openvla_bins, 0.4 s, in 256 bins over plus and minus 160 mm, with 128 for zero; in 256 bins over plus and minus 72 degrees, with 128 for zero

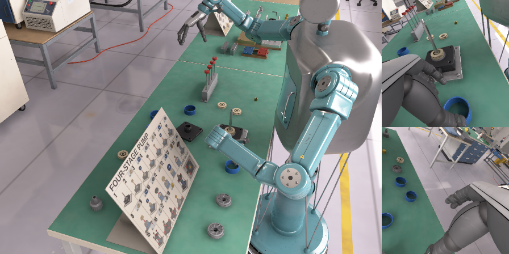R 12 -405 1613, 3 86 50, -95 18 -24, 96, tips 15 -12 123, 21 106 124, 4 106 125. L 165 108 1334, 37 71 60, 9 62 -78, 44, tips 15 -6 124, 15 -87 126, 6 -43 74. Base. Camera 1783, 0 -79 -62

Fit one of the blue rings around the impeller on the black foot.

128 128 128 128 128 128 255 128 128 128 128 128 128 128 128 128 127 160 152 128 128 128 118 128 128 128 128 128 128 128 128 128 128 128 128
